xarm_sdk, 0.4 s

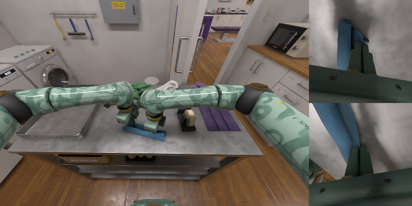R 429 -4 28, 7 -3 -100, 93 -35 7, 3. L 467 114 32, 7 -3 -100, 93 -37 8, 2. Base. Head 0 45. Camera 163 0 477, 71 0 -71, 0 -100 0
right.set_servo_cartesian([429.1, -3.6, 27.9, 175.8, 0.2, 69.5])
right.set_gripper_position(22)
left.set_servo_cartesian([466.5, 113.9, 32.2, 175.5, 0.0, 68.4])
left.set_gripper_position(15)
base.move(0.0, 0.0, 0.0)
head.move(0.0, 45.0)

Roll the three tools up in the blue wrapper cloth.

right.set_servo_cartesian([422.4, -1.3, 32.4, 171.8, 0.2, 69.4])
right.set_gripper_position(25)
left.set_servo_cartesian([456.4, 117.1, 37.3, 171.9, 0.2, 68.5])
left.set_gripper_position(23)
head.move(-0.1, 45.0)
